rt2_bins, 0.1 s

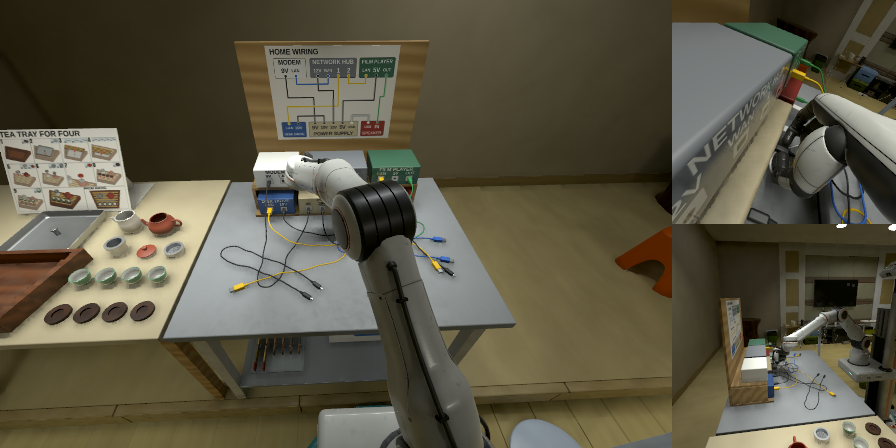R 779 77 36, 31 -8 -95, 3 -100 9, 4, tips 24 49 155, 25 85 157, 9 64 89, -14 61 79, -31 60 72. Base. Head -2 42. Camera 26 154 651, 74 -3 -67, -3 -100 0

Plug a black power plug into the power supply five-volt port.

0 119 128 133 128 128 128 247 128 128 128 128 128 128 128 128 131 128 127 131 128 127 130 128 128 128 128 128
